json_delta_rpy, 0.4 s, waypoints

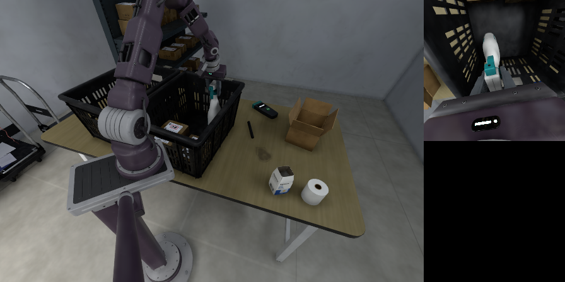R 501 311 242, 21 22 -95, -72 69 0, 33. Camera 146 -386 679, 31 64 -70, 90 -44 0

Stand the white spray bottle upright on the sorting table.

{"arm": {"position": {"x": -0.3, "y": -7.9, "z": 100.8}, "rotation": {"roll": 0.3, "pitch": -0.5, "yaw": 0.0}, "grip": 0.00}}
